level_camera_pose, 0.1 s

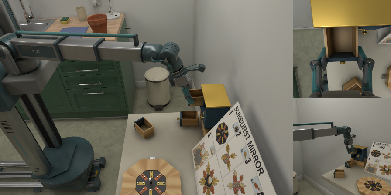R 129 628 774, 36 93 -2, -5 0 -100, 57. Camera 1619, -6 62 78, 100 9 0
R532657444536593498495500400057

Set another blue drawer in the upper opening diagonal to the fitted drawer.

R539657443536593498495500400046
